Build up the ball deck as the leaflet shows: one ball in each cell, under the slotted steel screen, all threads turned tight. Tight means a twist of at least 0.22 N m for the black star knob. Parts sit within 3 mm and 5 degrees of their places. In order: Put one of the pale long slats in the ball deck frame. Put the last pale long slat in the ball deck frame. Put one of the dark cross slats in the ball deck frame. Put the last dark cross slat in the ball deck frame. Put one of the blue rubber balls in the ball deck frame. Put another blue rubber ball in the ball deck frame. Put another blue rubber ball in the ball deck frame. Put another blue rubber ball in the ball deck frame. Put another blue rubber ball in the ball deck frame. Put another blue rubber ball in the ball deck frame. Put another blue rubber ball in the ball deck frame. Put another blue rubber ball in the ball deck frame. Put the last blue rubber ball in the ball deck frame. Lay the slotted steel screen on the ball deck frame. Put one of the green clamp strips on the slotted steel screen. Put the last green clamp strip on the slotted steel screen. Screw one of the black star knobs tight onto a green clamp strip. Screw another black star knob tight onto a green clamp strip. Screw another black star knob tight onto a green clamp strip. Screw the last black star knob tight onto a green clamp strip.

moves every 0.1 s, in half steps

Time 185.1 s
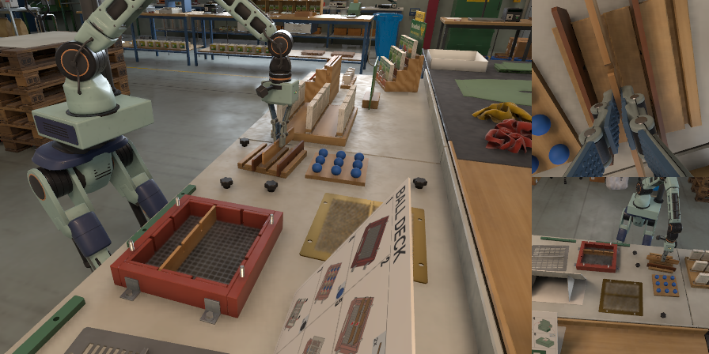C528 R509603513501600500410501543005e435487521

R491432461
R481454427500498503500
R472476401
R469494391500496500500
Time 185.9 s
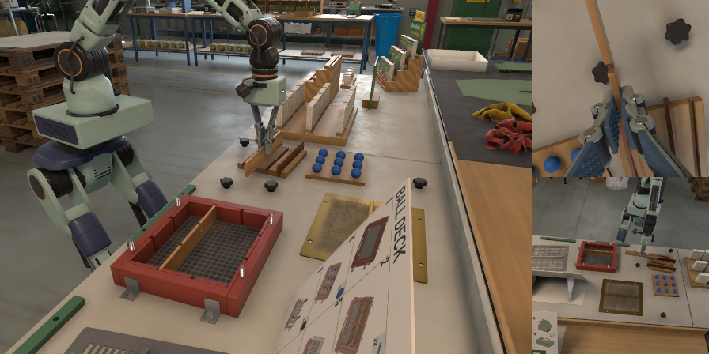C528 R496595471501600500408500539005e427481504

R467502385498496501500
R468500383
R467500382500498500500
R467502385499496498500
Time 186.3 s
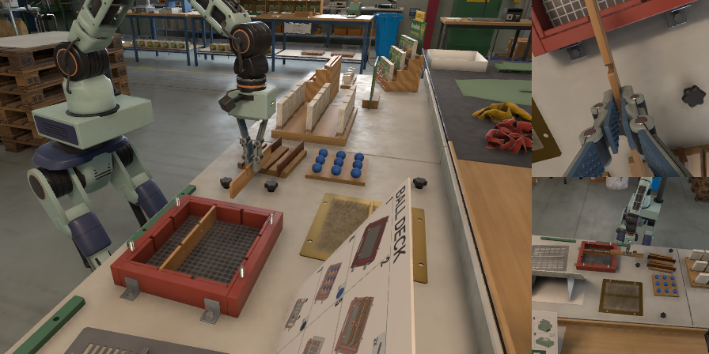C528 R488595445500600500407500537005e426484492

R467502382
R468500386497498500500
R467502385498496501500
R468502386500496500500
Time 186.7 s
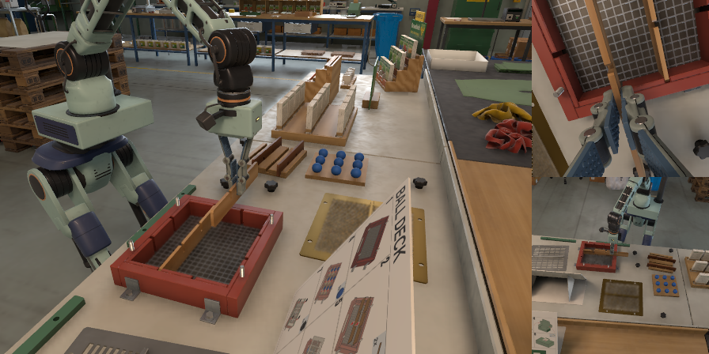C528 R481595420500600500406500534005e425489479

R469502391
R472502401499498498500
R479506424
R486510452497498500500
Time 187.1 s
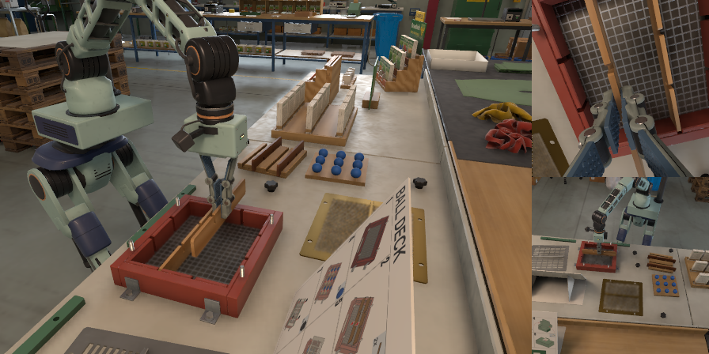C528 R475596401501600500406500533005e424498467

R494506477
hold
R500498500500500500500
R500500500
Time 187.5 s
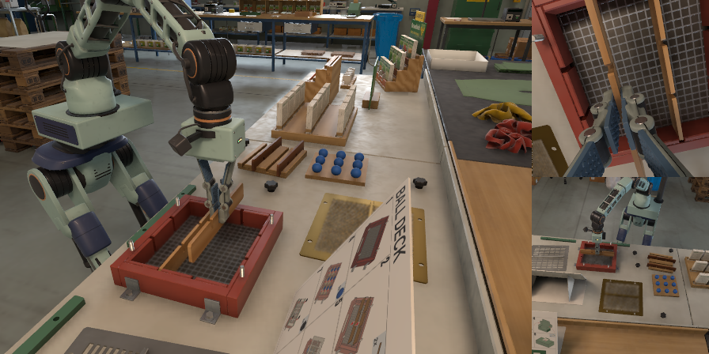C528 R475597399500600500405501532005e423500466

hold
R500504500
R500518500
R500534500
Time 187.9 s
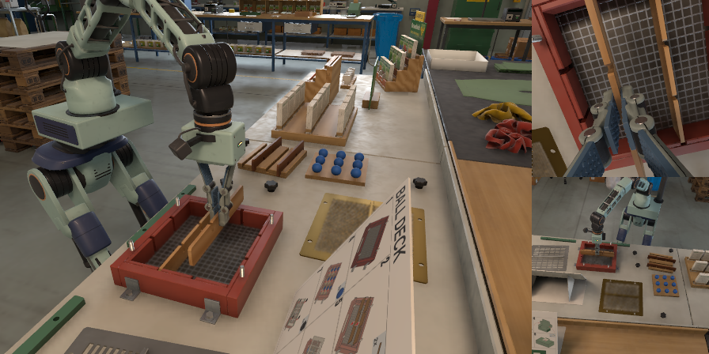C528 R475599399500600500405500532005e424501465

R500538500
R498532501
R498526501
R498528501
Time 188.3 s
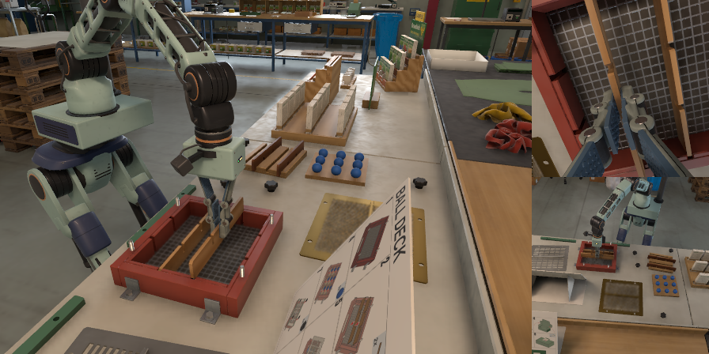C528 R475606399500600500405500532005e425503464

R500534500
R500538500
R500536500
R500528500
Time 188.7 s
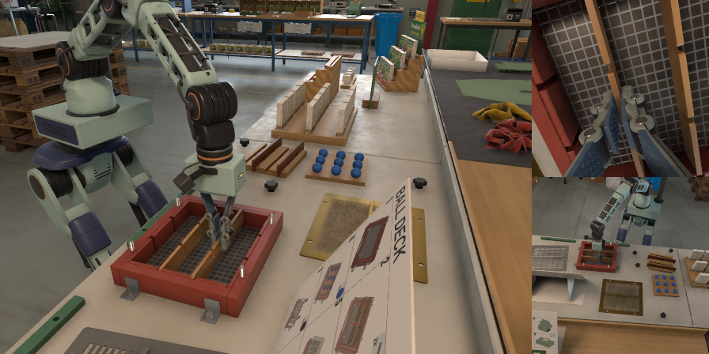C528 R475614399500600500405500532005e426507463

R500514500
hold
R500506500501500502500
hold
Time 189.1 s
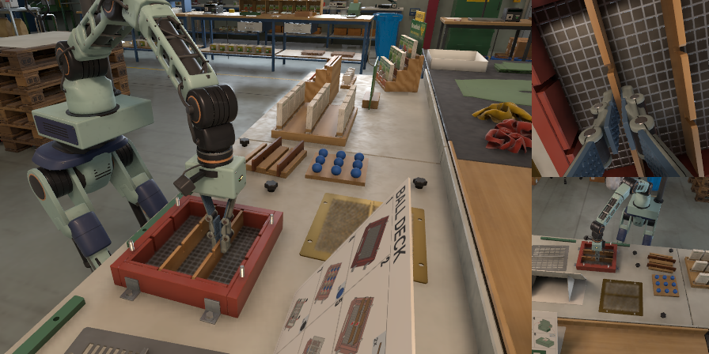C528 R475615399500600500405500532005e426508462

hold
R500506500502500499516
hold
hold
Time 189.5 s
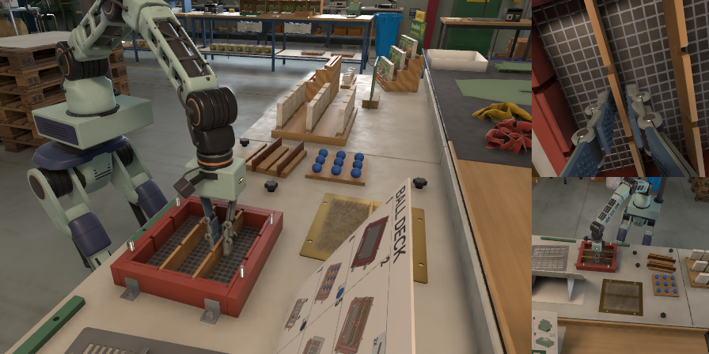C528 R475616399500600501405500532021e426508462

hold
hold
hold
hold
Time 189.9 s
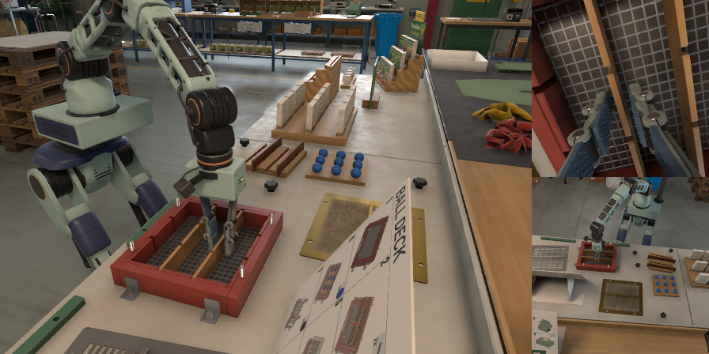C528 R475616399501600501405500532022e426508462

hold
R500476500
R498450501
R502426512
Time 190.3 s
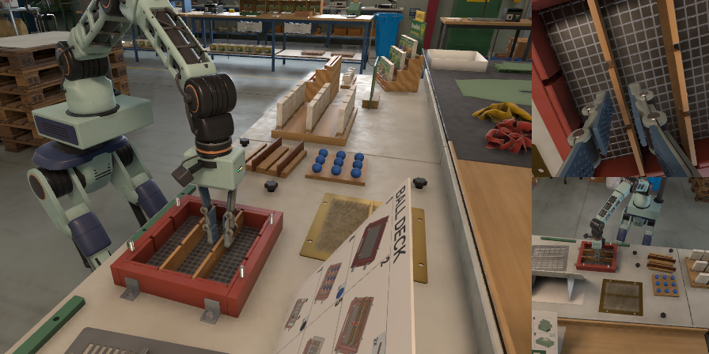C528 R475608400501600501405500532022e425505463

R507420528
R516438563
R521462597500502503500
R527480618500504503500e498444567
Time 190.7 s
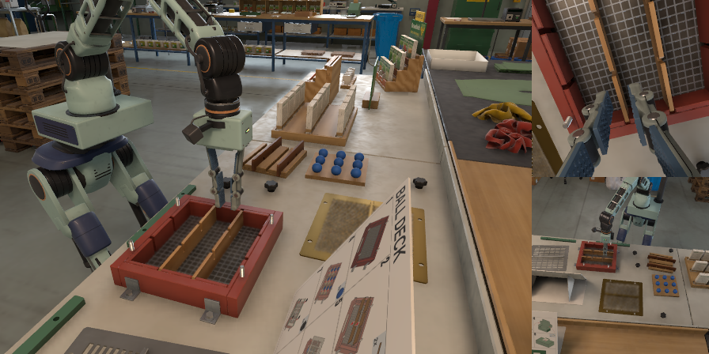C528 R478597416500600500406500533022e424493473

R527490620500504500503
R526496622500504500503
R527496623
R529496622501502502500
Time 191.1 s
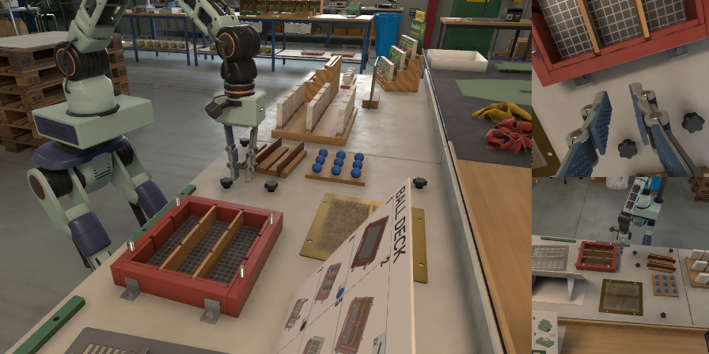C528 R485596442500600499407501536025e424483488

R527494620503504500500
R528494625
R528494625501502502500
R527496623500504500500
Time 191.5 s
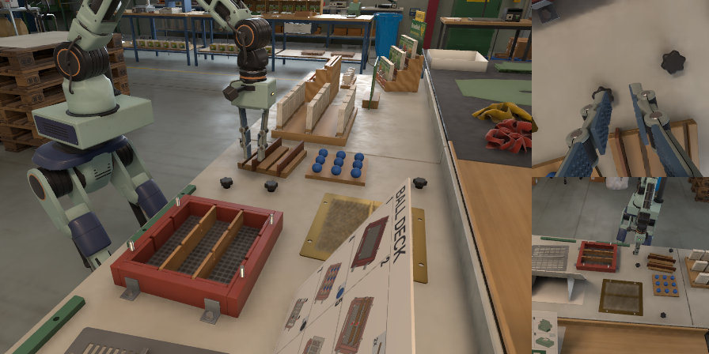C528 R491594469500600500408500538025e424479501

R526496622500504500500
R526494622
R528496622501502502503
R528496625501504502500
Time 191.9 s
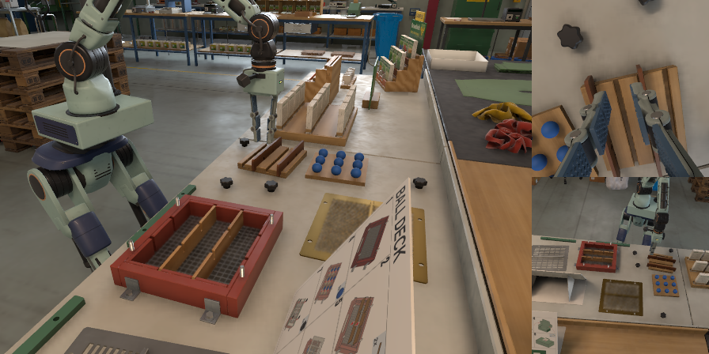C528 R497593496500600500409500540028e425477513

R527496623
R526496619502504499500
R523496609
R519496588
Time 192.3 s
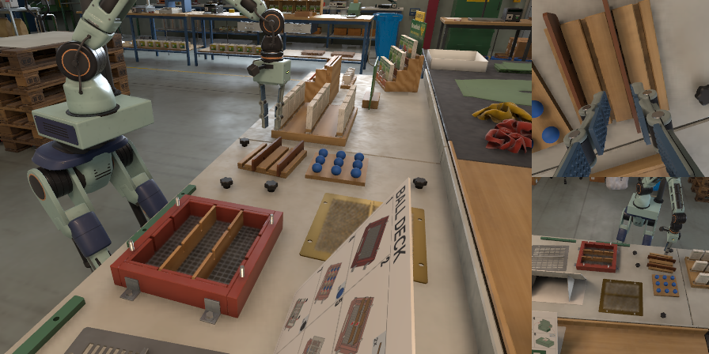C528 R503592521500600500409500542028e426479524

R514498564500502500500
R507500530
R502500509
hold
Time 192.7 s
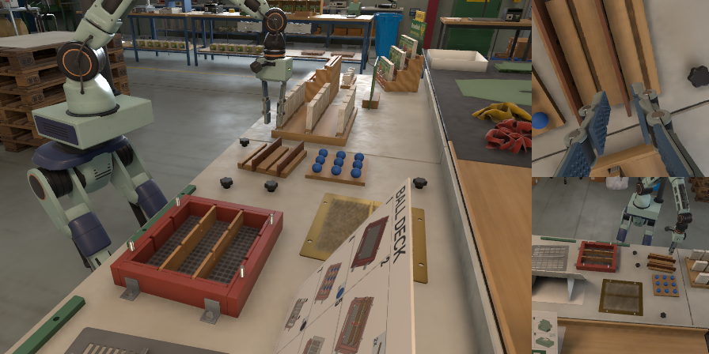C528 R504592527500600499410500543028e427480528

hold
R493516485
R486534467
R481552456
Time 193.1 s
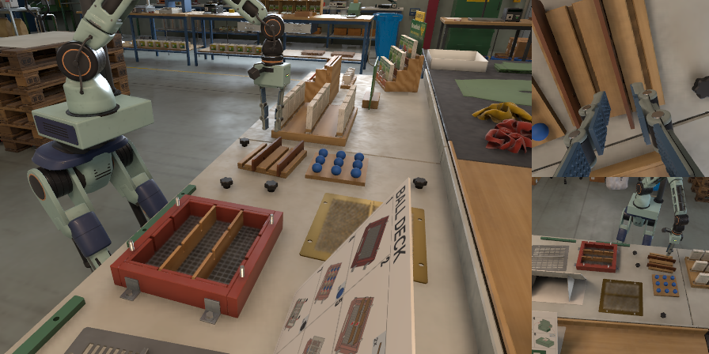C528 R502597522500600500410500543028e428480526

R482560460
R487562475
R493556488
R496548495
